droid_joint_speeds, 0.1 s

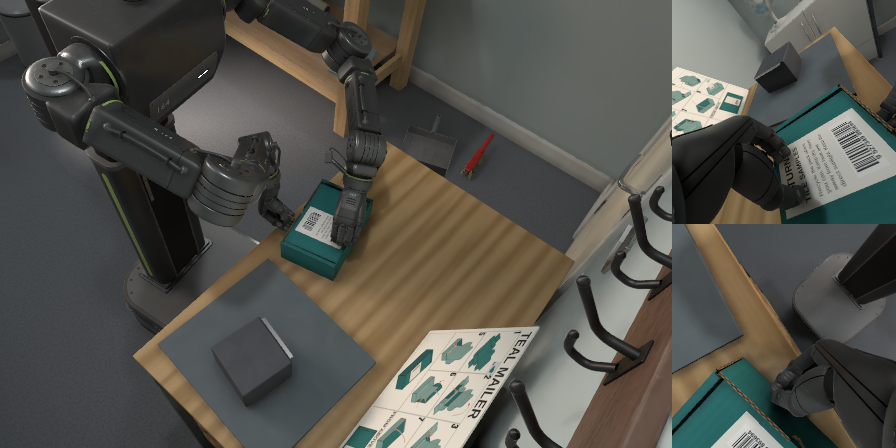R joints 82 -1 -129 111 50 -76 -59, 369 5 859, 85 0 -52, -51 -19 -84, 0, tips 12 37 104, 19 44 106, 4 42 105, -10 42 102, -23 43 92. L joints 51 35 -71 95 74 -53 -24, 487 37 898, -1 -2 -100, -28 96 -2, 35, tips 12 -15 105, 17 -63 105, 4 -63 105, -11 -64 102, -23 -65 92. Torso joints 798. Base. Camera 759 -546 1868, -25 51 -83, 85 52 7

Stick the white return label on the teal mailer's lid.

[0.00, 0.00, 0.00, 0.00, 0.00, 0.00, 0.00, 1.00, 0.000, 0.000, 0.000, 0.000, 0.000, 0.000, 0.000, 0.000, 0.000, 0.000, 0.000, 0.000, 0.000, 0.000, 0.000, -0.12, 0.14, -0.03, 0.40, -0.26, 0.01, 0.32, 0.56, 0.000, 0.000, 0.000, 0.000, 0.000, 0.000, 0.000, 0.000, 0.000, 0.000, 0.000, 0.000, 0.000, 0.000, 0.000, -0.001, 0.000, 0.000, 0.00]
